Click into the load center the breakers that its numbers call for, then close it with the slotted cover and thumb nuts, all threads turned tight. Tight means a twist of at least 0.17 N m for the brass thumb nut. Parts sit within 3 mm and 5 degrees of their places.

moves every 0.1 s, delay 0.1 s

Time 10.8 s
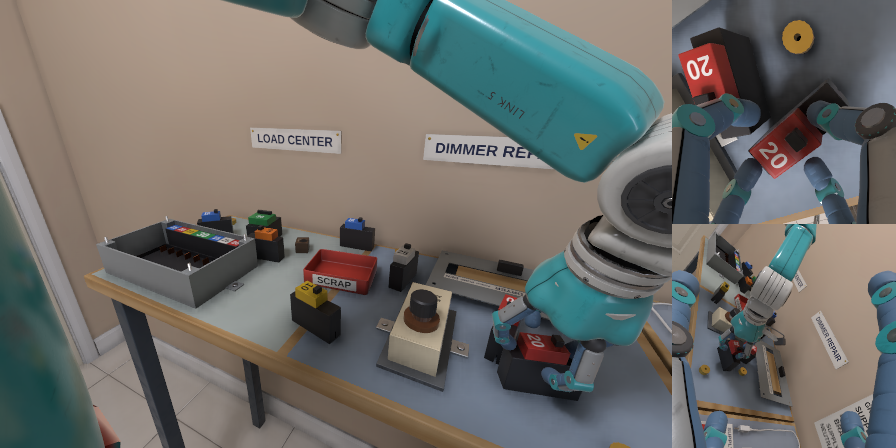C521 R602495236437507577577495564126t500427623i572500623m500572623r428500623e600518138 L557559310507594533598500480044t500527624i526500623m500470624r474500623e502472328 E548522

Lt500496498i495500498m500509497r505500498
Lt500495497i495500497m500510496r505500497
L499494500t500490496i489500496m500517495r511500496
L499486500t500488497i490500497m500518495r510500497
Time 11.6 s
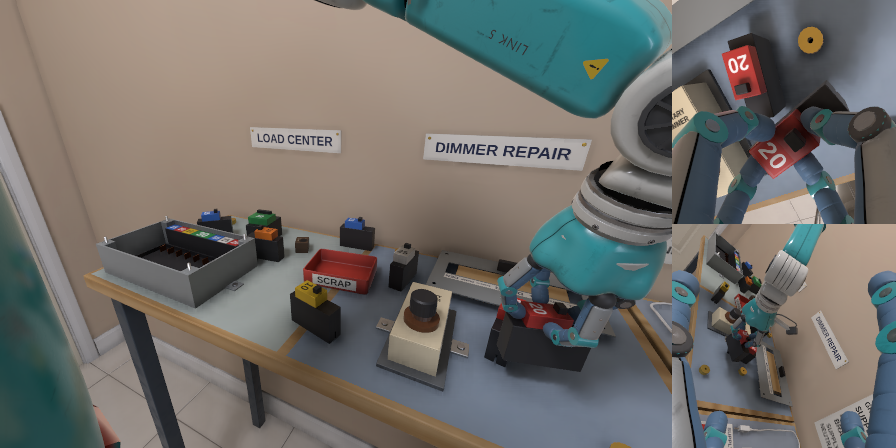C521 R602495236437507577577495564126t500427623i572500623m500572623r428500623e600518138 L554544312506594533599500483035t500524623i517500620m500475623r482500620e497461331 E548522

L464466517499491499500t500487494i490500495m500519491
L457479520498489500500t500486494i489500495m500520491r513500494
L453488522498488500500t500485493i488500494m500521490r514500493
L452494523498488500500i487500494m500522490r515500493
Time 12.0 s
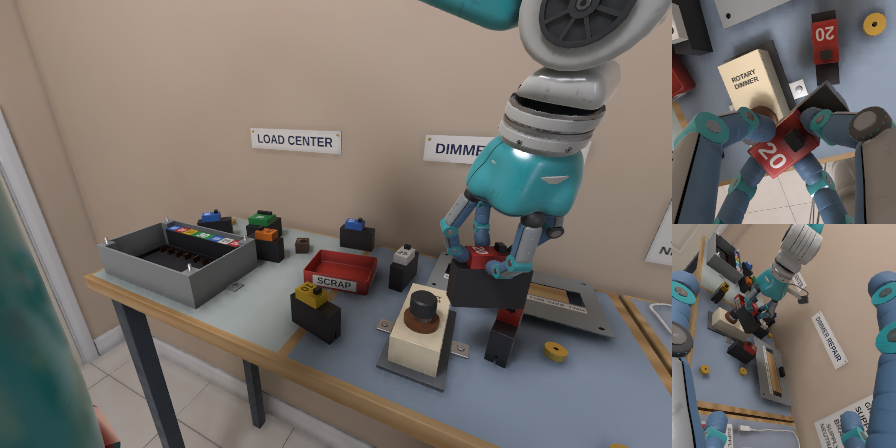C521 R602495236437507577577495564126t500427623i572500623m500572623r428500623e600518138 L533534321501595531600498501035t500523622i516500620m500475623r482500620e480453340 E548522

L451497524498487500500t500484492i486500493m500523488r516500492
L451498523499487500500t500483492i485500492m500525488r517500491e453495512
L451498523499488501500t500482491m500526486r518500490e452494508
L452498522499488501500t500481491i483500491m500527486r519500490e452496505
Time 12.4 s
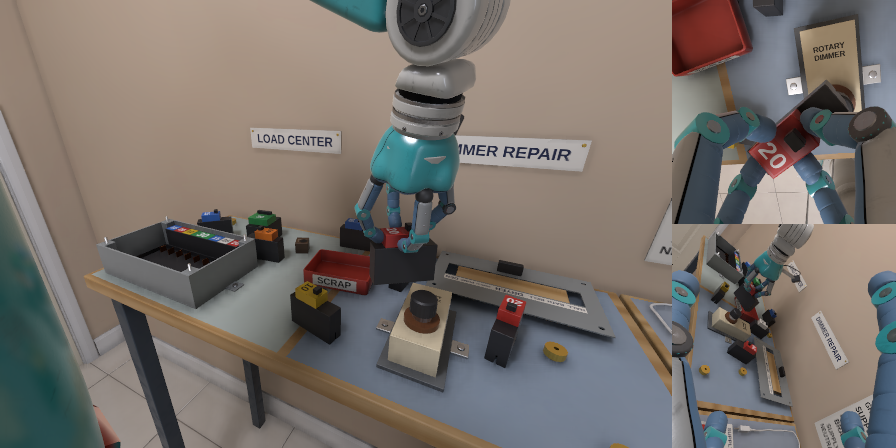C521 R602495236437507577577495564126t500427623i572500623m500572623r428500623e600518138 L515534331496596529598499517034t500523622i516500620m500476622r482500620e459450346 E548522

L452497523499488500500t500480490i482500490m500528485r520500489e449498502
L451497523499487500500i481500489m500529484r521500488e449499498
L451498523499487501500t500479489m500530483r522500487
L451498523500488501500i480500488m499531482r523500486
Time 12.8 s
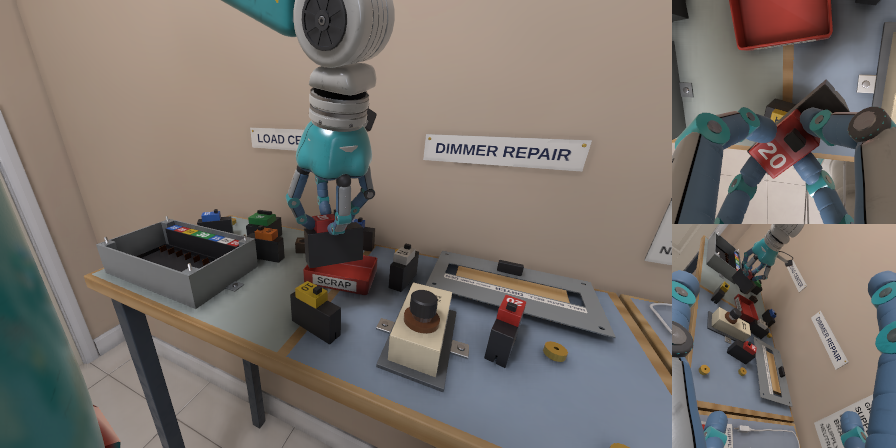C521 R602495236437507577577495564126t500427623i572500623m500572623r428500623e600518138 L491533342490596525592499538034t500523622i516500620m500476622r482500620e436450345 E548522

L452498523500488501500t500477488i479500487m499532481r524500485
L452498523500487501500t500477487i478500486m499533480r525500484
L451497523500487501500t500476486i477500485m499533479r526500483
L452497523500488501500t500475486m499534478r527500482
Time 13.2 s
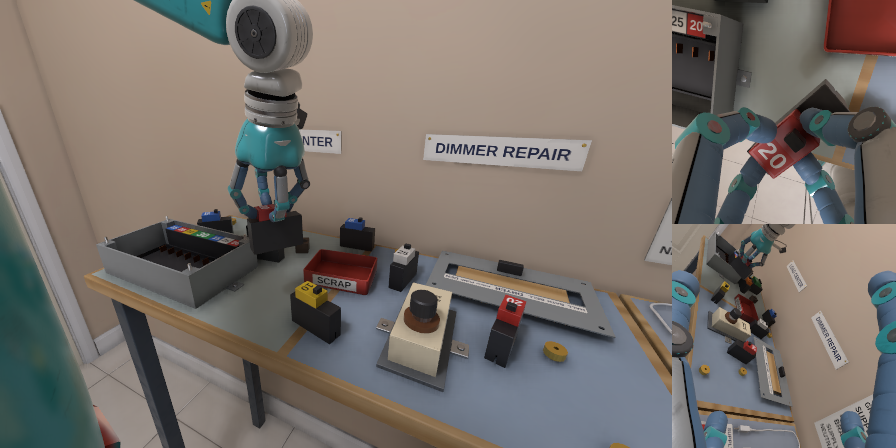C521 R602495236437507577577495564126t500427623i572500623m500572623r428500623e600518138 L472533351485596523585500553034t500523622i515500619m500476622r482500620e414451339 E548522

L451498523501488501500t500475485i476500484m499535477r528500481
L451498523501487501500t500474485i475500483m499536476r529500480
L452497523501487501500t500473484i474500482m499537475r530500479
L452497523501488501500t500473483i473500481m499538473r530500478
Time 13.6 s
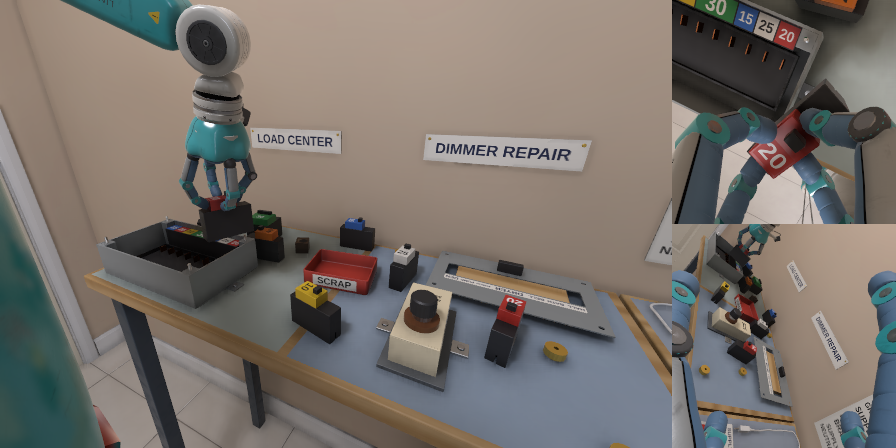C521 R602495236437507577577495564126t500427623i572500623m500572623r428500623e600518138 L448533363479596520572501570033t500523622i515500619m500476622r482500620e399452329 E548522

L452497523501488502500t500472482i473500480m499538472r531500476
L452497524501487502500i472500479m499539471r532500475e483503484
L452499523502487501500t500471481i471500479m499540470r533500474
L452500523502488501500t500470480i471500478m499540469
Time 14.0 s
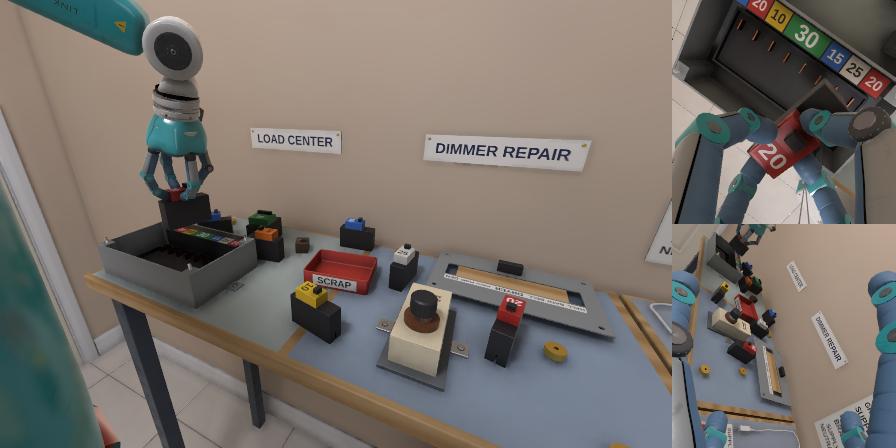C521 R602495236437507577577495564126t500427623i572500623m500572623r428500623e600518138 L427533373474595517557500582033t500523622i515500619m500476622r482500620e391453321 E548522

L455502521502489502500
L460506519502490502500
L471510514501492501500
L483512508i471500479m499540469r534500473
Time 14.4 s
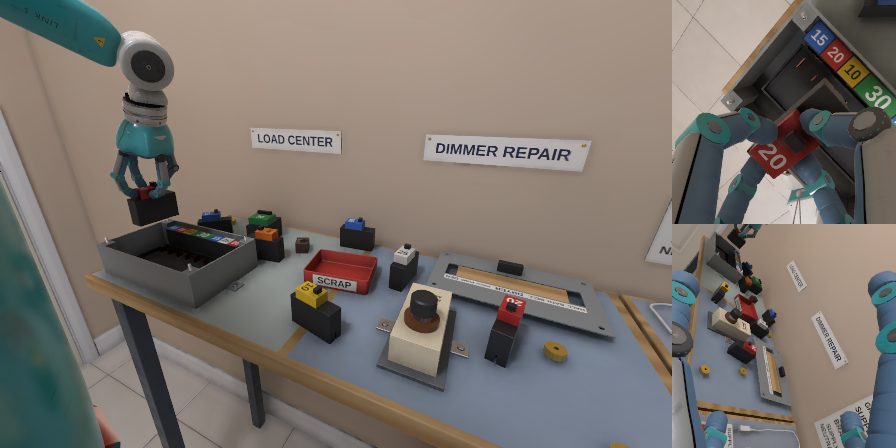C521 R602495236437507577577495564126t500427623i572500623m500572623r428500623e600518138 L412536380470594515546500589033t500522622i515500619m500476622r482500620e390452320 E548522

L493508504501499501500m499541469
L497503501501499501500m499541469
Lm499541468
Lm499541468
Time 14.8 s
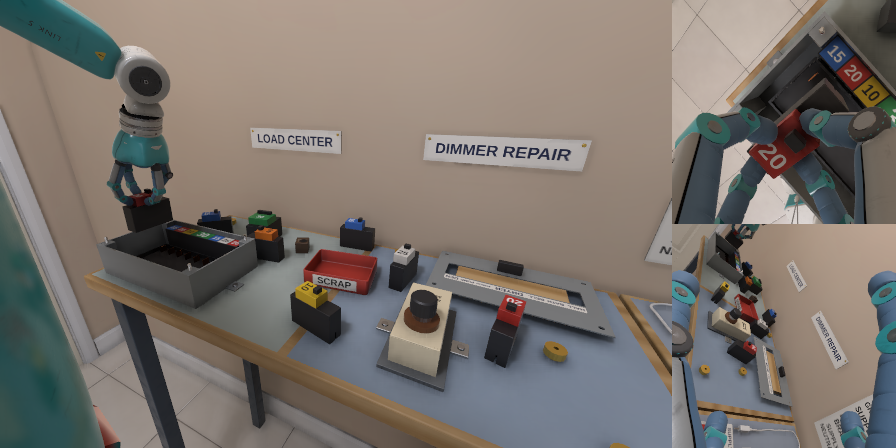C521 R602495236437507577577495564126t500427623i572500623m500572623r428500623e600518138 L410538381469594515544500590033t500522622i515500619m500476622r482500620e391453321 E548522

Lm498541468
Lm498541469
Lm498541469
L501498499i471500480m498541469
Lm498541469
Lm498541469
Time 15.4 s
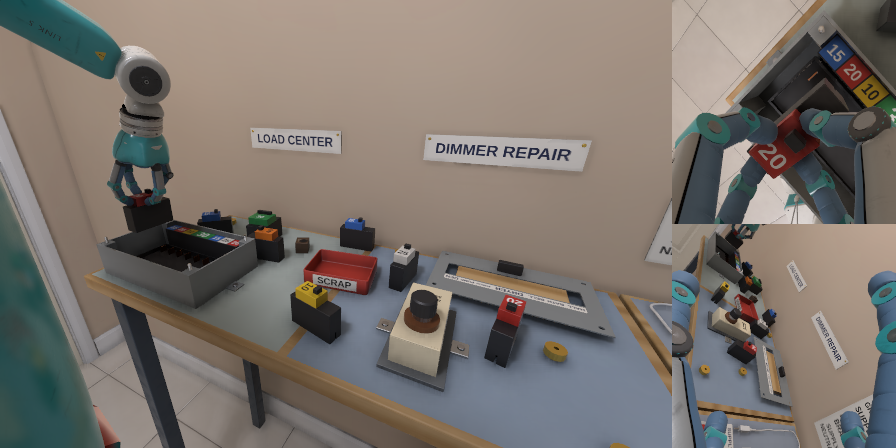C521 R602495236437507577577495564126t500427623i572500623m500572623r428500623e600518138 L411538381469594516545500590033t500522622i515500619m500476622r482500620e391453321 E548522

Lm498541469
Lm498541469
L500500500500500499500m498541469
L499504500499500497500m498541469
L499509500498499496500i472500480m498541468
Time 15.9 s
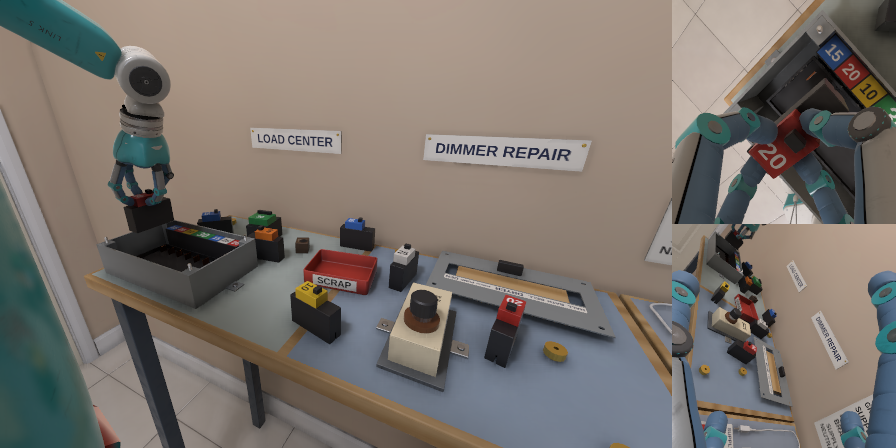C521 R602495236437507577577495564126t500427623i572500623m500572623r428500623e600518138 L410539381471595515544500590033t500522622i515500619m500476622r482500620e391453321 E548522

L499516500m498541468
L499522500499500499500m498541468
L500523499m498541468
L500520499m498541468
